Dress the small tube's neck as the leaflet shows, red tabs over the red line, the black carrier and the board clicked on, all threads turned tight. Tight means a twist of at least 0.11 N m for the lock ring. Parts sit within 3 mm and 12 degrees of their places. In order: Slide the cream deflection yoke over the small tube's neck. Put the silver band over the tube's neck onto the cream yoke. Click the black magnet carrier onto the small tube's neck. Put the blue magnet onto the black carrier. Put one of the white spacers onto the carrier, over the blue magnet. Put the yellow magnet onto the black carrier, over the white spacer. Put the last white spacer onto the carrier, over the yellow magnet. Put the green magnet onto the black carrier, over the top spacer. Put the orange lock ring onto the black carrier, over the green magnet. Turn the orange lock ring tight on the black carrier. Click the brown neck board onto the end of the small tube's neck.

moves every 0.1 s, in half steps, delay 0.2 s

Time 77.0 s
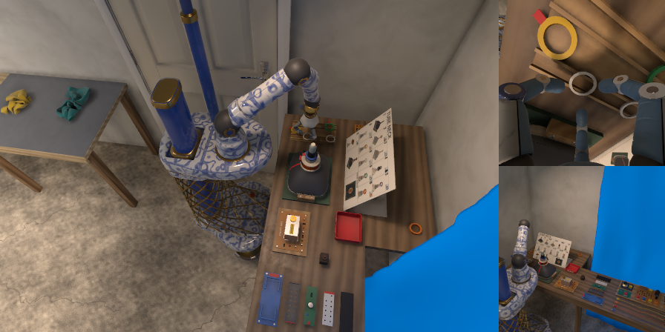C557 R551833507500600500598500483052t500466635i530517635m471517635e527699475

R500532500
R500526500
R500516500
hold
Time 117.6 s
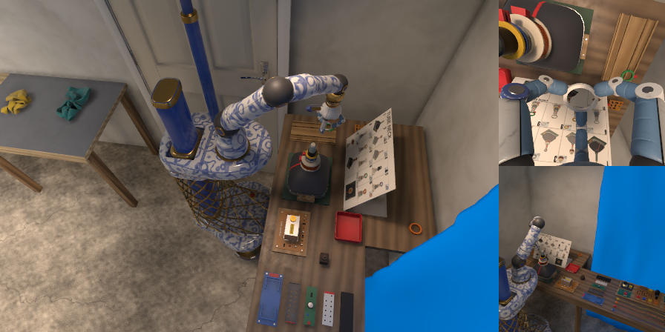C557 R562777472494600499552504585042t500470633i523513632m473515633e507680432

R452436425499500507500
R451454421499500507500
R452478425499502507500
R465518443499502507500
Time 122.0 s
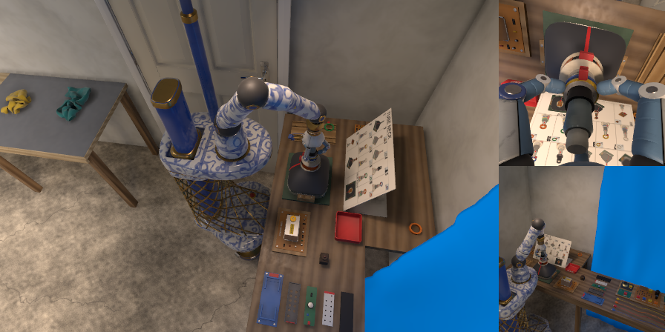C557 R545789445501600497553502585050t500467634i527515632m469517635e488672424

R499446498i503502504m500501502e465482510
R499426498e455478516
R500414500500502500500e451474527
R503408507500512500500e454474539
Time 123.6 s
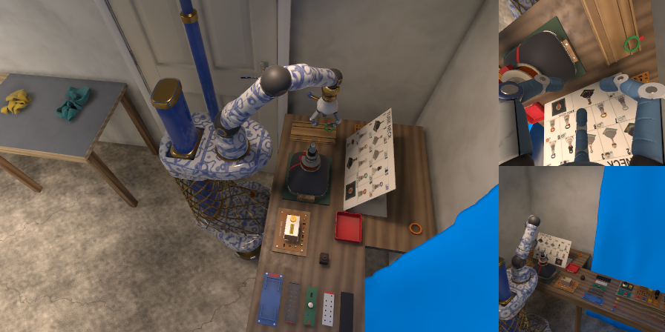C557 R564781483499600498594501533056t500464637i531518638m469518638e506677440

R539574575502528499500
R539576575503530497500
R539578575503530497500
R537578571501528497500e549574559
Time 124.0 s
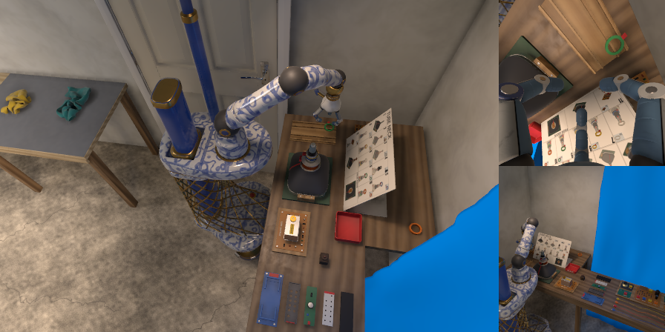C557 R572797500499600498599501512056t500464637i531518638m469518638e521689452

R534582570502530499500
R532588565502530499500
R528590556503528497500
R519578533503520497500
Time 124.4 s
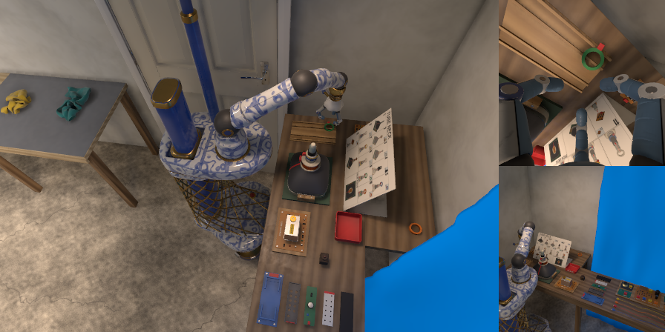C557 R579815515499600499599501490056t500464637i531518638m469518638e532704465

R510562513501512497500
R503536501
hold
hold
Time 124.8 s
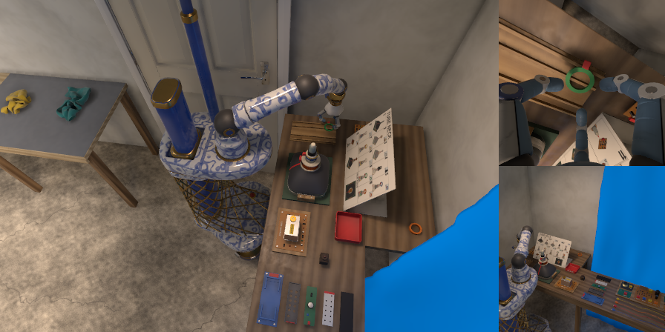C557 R583830521499600499597500477056t500464637i531518638m469518638e536719475

hold
hold
R499512498
R497524497
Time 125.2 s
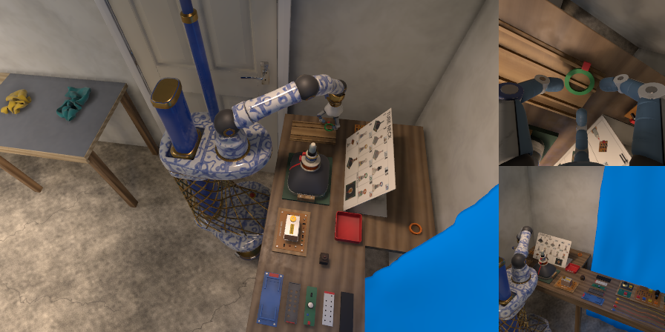C557 R583831521500600500597500477056t500464637i531518638m469518638e536719475

R497532497
R497532497
R497530499
R500526500502500499500
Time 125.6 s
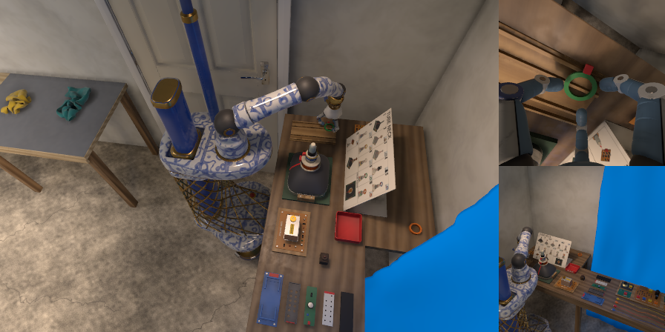C557 R582836521500600499597500477056t500464637i531518638m469518638e537722476

R500516500
Rt500502499i499499498m502499497
Rt500507496i496497497m504498495
R498506496t500506496
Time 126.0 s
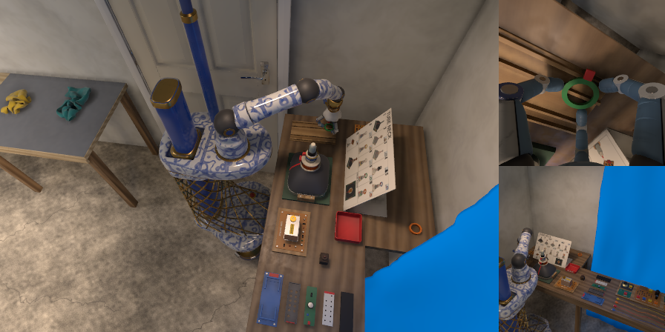C557 R582840521501600501597499477055t500464637i530518636m469518637e538725476

Ri496497498m504498497
Rt500499502i499499500m501499500
Rt500501502i496498499m504497499
Rt500504500i493496498m507496498
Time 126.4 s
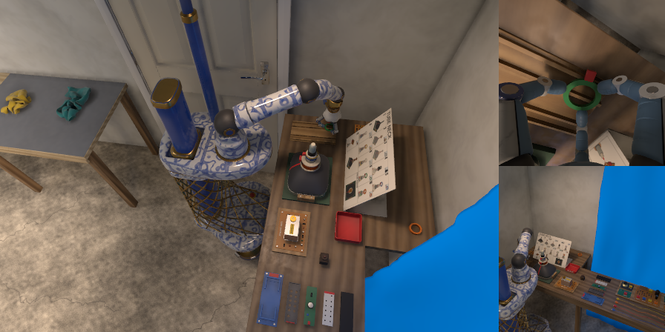C557 R582840521501600500597500477049t500468634i528516633m472516633e538725476

Rt500505499m508496497
R500500500t500506497i492496496m508496496
R502486499t500506496
R501472497t500504497i495497498m505497498e500486491
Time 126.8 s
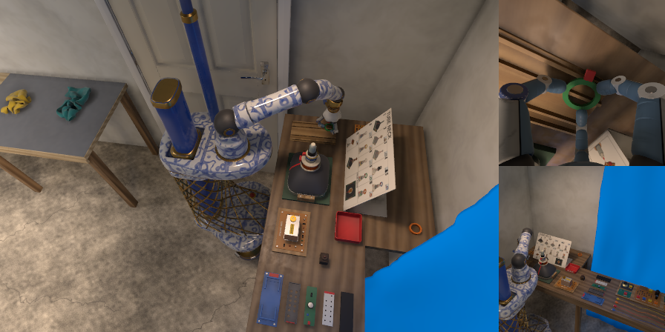C557 R582840521500600500597500477047t500468635i527515633m473515633e538725476

R499466498
R500466500
R501478502t500504499i493496497m505496498
Ri492495496m506496497
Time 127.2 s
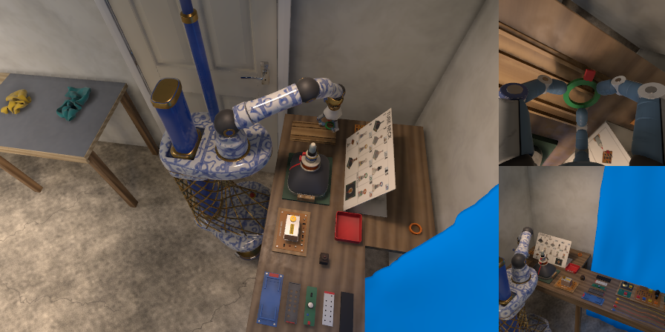C557 R582835520500600500597500477046t500469634i527515633m474515633e537722475

hold
hold
R498470495501492502500
R495438489503482501500
R489414476503474501500
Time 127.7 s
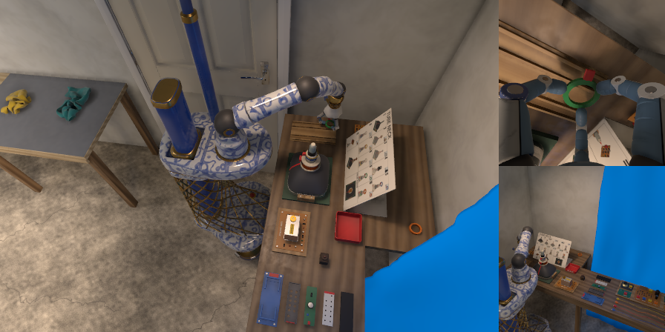C557 R582833521500600500597500477045t500469634i527515633m474515633e537720475

R483404464503470501500
R478404451503468503500e474430433
R473406442503466503500e468432425
R470412435503466503500e461436425
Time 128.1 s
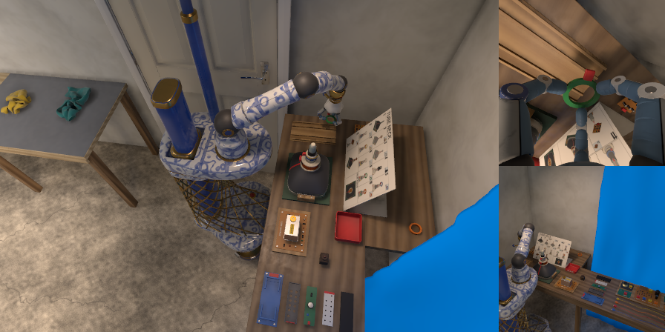C557 R580817516500600502600500494045t500469634i527515633m474515633e533708467

R469416433503468503500
R468420429503468501500
R466424425503468501500
R463426424503470503500
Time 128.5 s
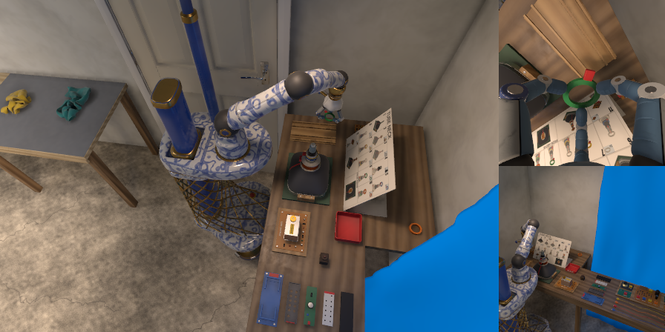C557 R573797503498600505598501519045t500469634i527515633m474515633e525693451

R464428422505470502500
R463430420505470502500e431462437
R461434419503470501500e430468444
R462434416503468501500
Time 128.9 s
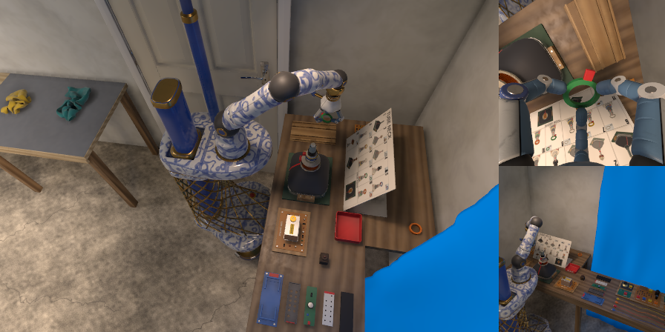C557 R566781487497600507591499541045t500469634i527515633m474515633e511681437

R462436416504466500500
R460442413507464501500
R459448411507460501500
R458462409506454499500e432500448
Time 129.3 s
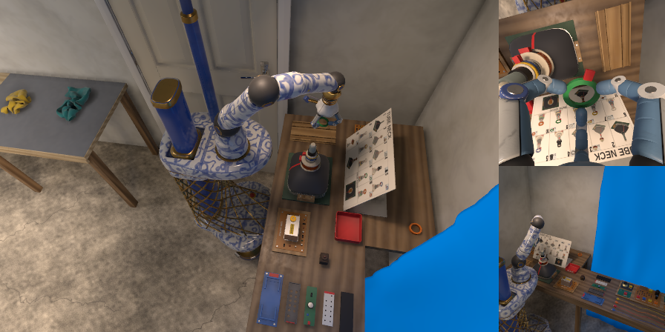C557 R557767469496599510579497561045t500469634i527515633m474515633e494674427

R459484411508450498500
R468522429508454498500
R479554455505462498500
R491568480504476498500
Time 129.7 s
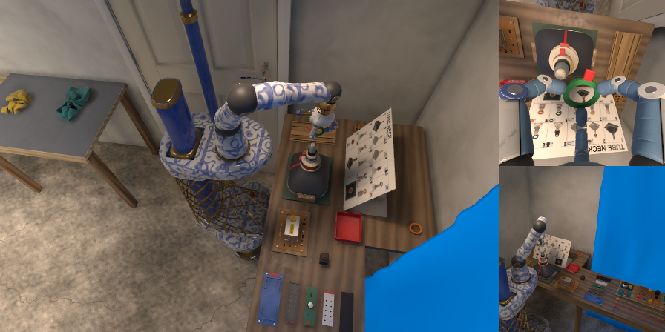C557 R548759451494599513555492583045t500469634i527515633m474515633e479673416

R498570495502490499500
R500566500
R500556500t500505498i493494496
R500532500
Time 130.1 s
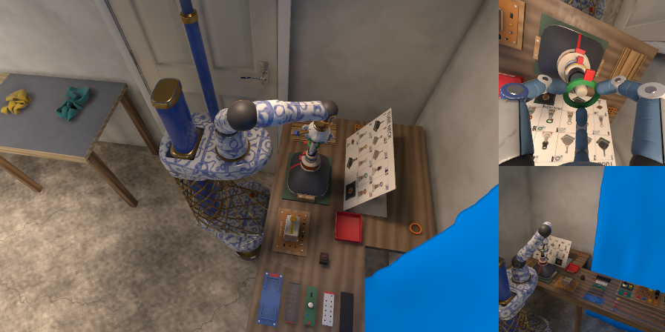C557 R545773444492598516538488592045t500469634i527515633m474515633e481679407

hold
R498498501500500500500
hold
R500500500
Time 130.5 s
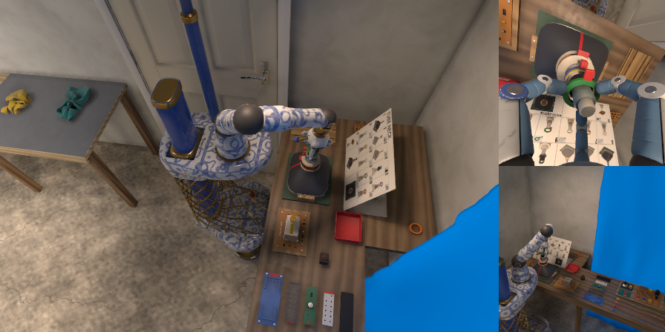C557 R545781445492598515538489592045t500469634i527515633m474515633e484682406

hold
hold
R502502499
R502506499
R503506501
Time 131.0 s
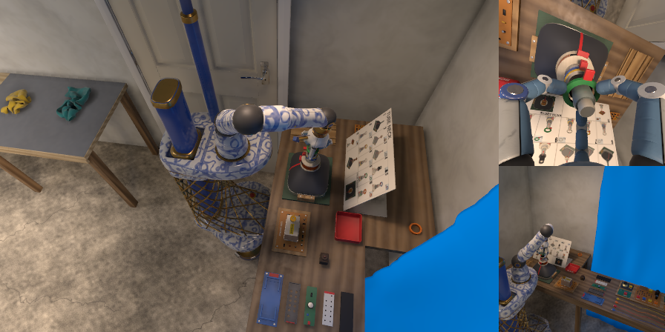C557 R545781445492598516538489592045t500469634i527515633m474515633e484682406

R500504500
R498504501
R496502500i492494495m505497498
R496502500
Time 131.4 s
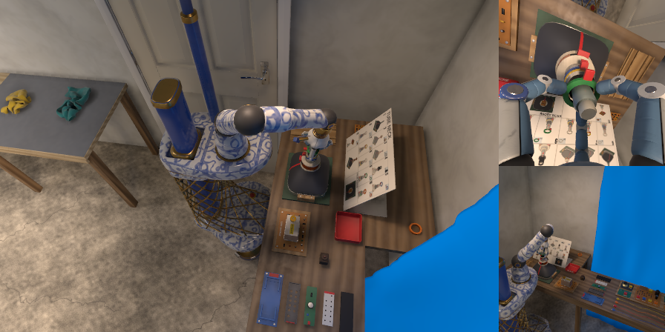C557 R545782445492598516538489592045t500469634i527515633m474515633e485682406

R498504501
R498506501498500496500
R500506500498500495500
R500508500498500492500
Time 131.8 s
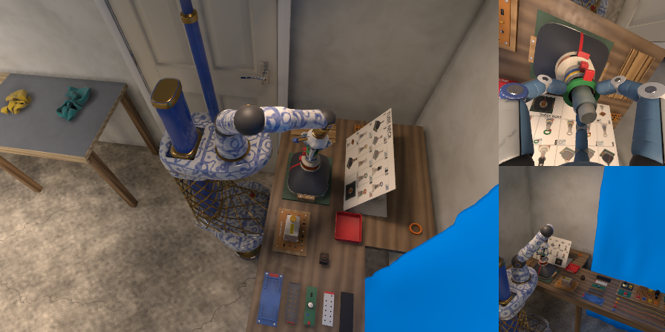C557 R545783445492599515538489592045t500469634i527515633m474515633e485682406

R500510500500500491500
R498510501500500491500e489498496
R498510501498502492500e490496498
R498510501498502492500
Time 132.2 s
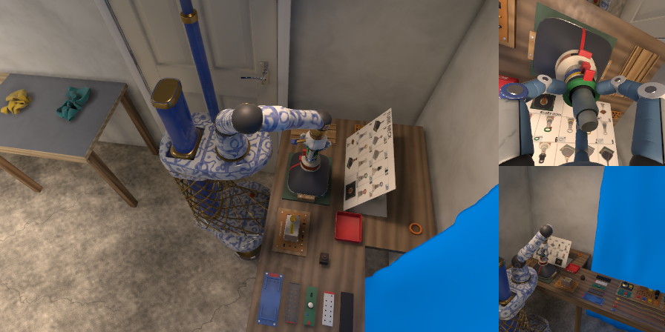C557 R545785445498599515537487592045t500469634i527515633m474515633e483681406

R500508500498500492500
R500506500499500494500
hold
hold
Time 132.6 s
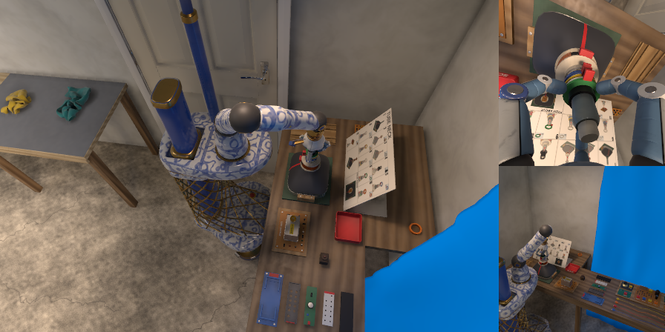C557 R545787445504599513537486592045t500469634i527515633m474515633e482680407

hold
Rt500503499i495495498m503498500
Rt500491509i505502508m493504509
Rt500474514i524514516m474515515
Rt500459513i536522514m462522513
Rt500458504i535522506m464522505
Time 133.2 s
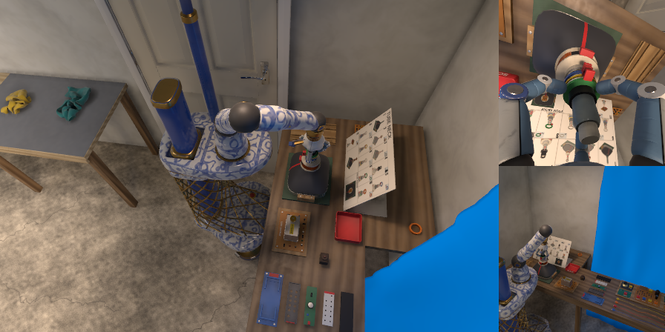C557 R545787445505599513537486592046t500468635i527514634m473515635e481680407

Rt500477500i521513500
Rt500488498i512507498m489507498
Rt500496499i507504499
hold
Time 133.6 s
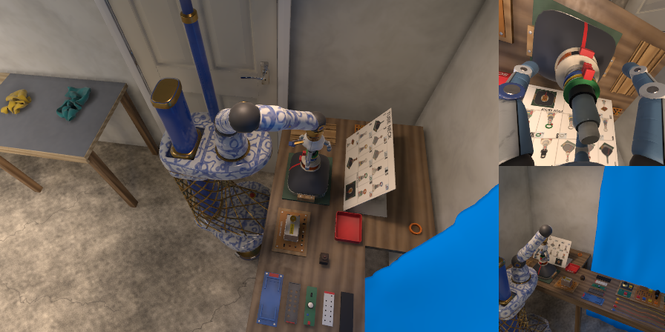C557 R545787445505599513537486592137t500422648i564537648m433539648e481680407

R500496500t500504500i498499500m502499500
R500476500t500513500i491495500m507495500
R499456498i490494500m510494500
R497438499t500510499i491495499m509495499
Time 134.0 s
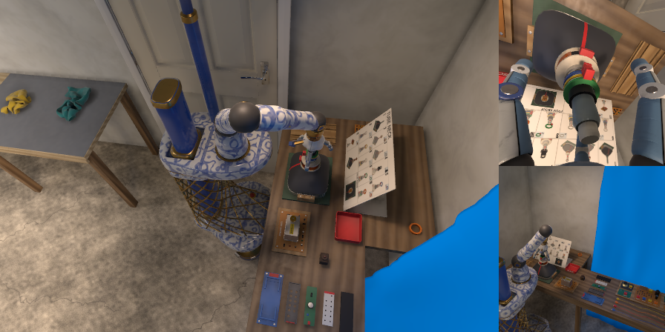C557 R545787445505599513537486592142t500419647i571541647m429541647e481680407

R500426500498500501500t500506499i491495499m509495499
R501420506496496502500t500504500i491495500m509495500
R502422514492490502500t500504500i490494500m510494500
R502442539488484503500t500505500i490494500m511494500
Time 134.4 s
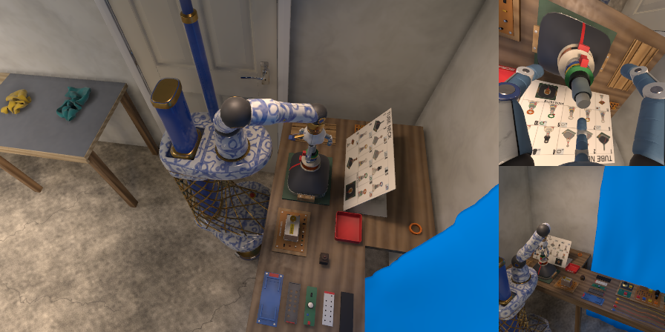C557 R545774445505599513537486592118t500434646i558533647m441534647e474676410

R504460562485480505500t500507500i490494500m510494500e530484541
R505480568485482505500t500508500i490494500m510494500e540488539
R502496558489486505500t500508500i490494500m510494500e537492533
R502500532495492502500t500508500i490494500m510494500
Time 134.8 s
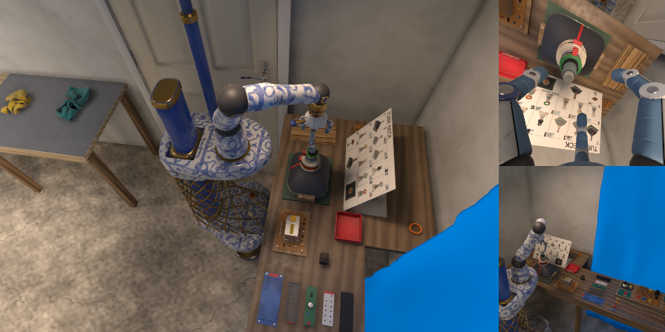C557 R545761452502600505527495596096t500440646i547527647m453527647e475671417

R501500511t500508500i496498500m505497500
Rt500508500i495498500m504498500
Rt500511500i497498500m504498500
Rt500501500i496498499
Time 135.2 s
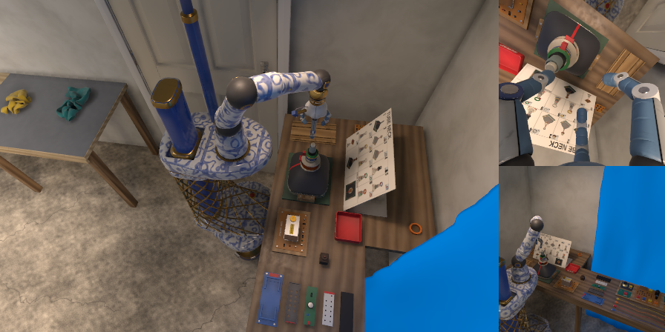C557 R546761460500600499521501598074t500450647i536521647m464521647e480670422

Rt500501500i498499500m502499500 B502499496
Rt500504500 B507495483
Rt500504499i497498499m503498499 B515489466
Rt500507499i492496498m508495498 B522484450
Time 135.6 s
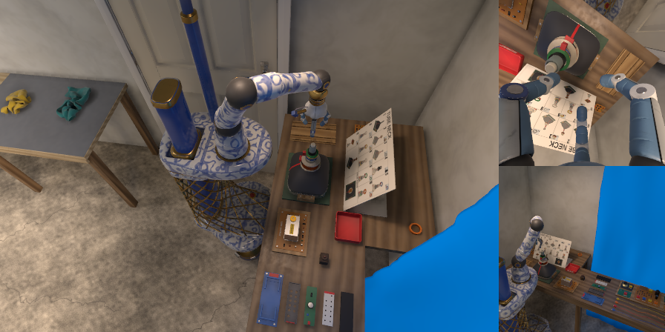C557 R546761460500600499521501598065t500455647i533519646m467519647e480670422

Rt500503500i501500500m500499500 B526480439
Rt500503500i499499500m502499500 B527479436
Rt500500501i504502501m496503501 B526480438
B523483446
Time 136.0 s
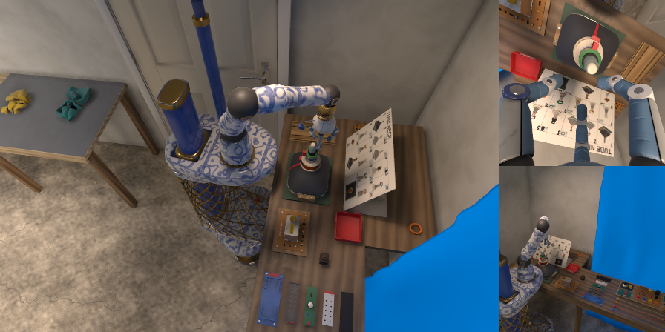C557 R552761437500600499534501594054t500462646i528517645m471516646e481670409

B519486457
B511492474
Ri501501500m499500500 B505497488
B507500490
